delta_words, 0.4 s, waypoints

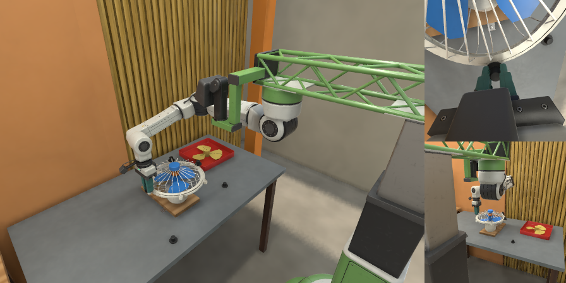R -287 695 856, 1 100 0, 71 -1 -70, 19. Base. Camera 873, 0 48 88, 100 1 0

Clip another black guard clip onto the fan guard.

R down 17 close 18 B500500500
